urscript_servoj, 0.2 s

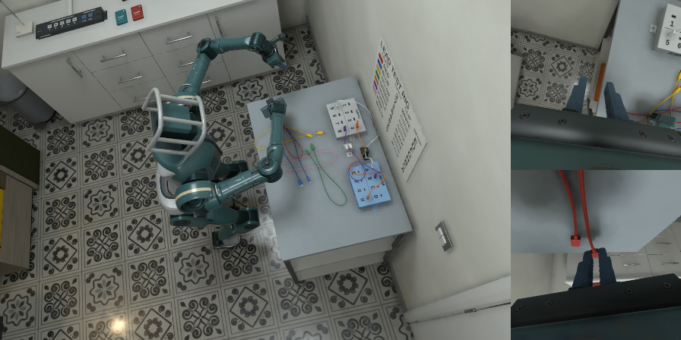R joints 95 -6 -101 72 -62 46 140, 422 236 43, -10 62 -78, -96 -27 -9, 11. L joints 90 64 -65 100 -101 93 33, 524 354 176, 44 0 -90, 0 -100 0, 29. Torso joints 253. Base. Camera 402 -819 1699, -6 41 -91, 97 -20 -16
servoj([1.6518, -0.1023, -1.7569, 1.2540, -1.0861, 0.7995, 2.4415]) # right
rq_move(230) # right
servoj([1.5681, 1.1195, -1.1296, 1.7379, -1.7569, 1.6223, 0.5723]) # left
rq_move(187) # left
set_torso([0.253])
set_base([0.000, 0.000, 0.0000])

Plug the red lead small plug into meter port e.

servoj([1.7765, -0.0942, -1.7318, 1.3084, -1.1306, 0.8292, 2.3991]) # right
rq_move(255) # right
set_base([0.000, 0.000, -0.0001])
